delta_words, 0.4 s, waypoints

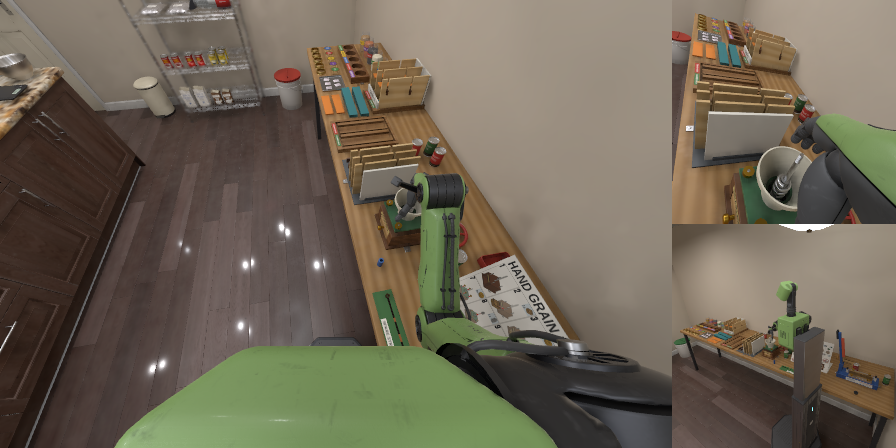R 204 519 406, -18 98 12, 47 -2 88, 96, tips 15 -25 115, 21 119 115, 4 122 115, -13 123 111. Base. Head 0 58. Camera 803, 0 85 53, 100 0 0

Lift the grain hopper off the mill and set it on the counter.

R right 49 down 10 away 67 tipnear 5 ccw 6 tipright 10t501496498i500503499m500501500r500500500 B500500500
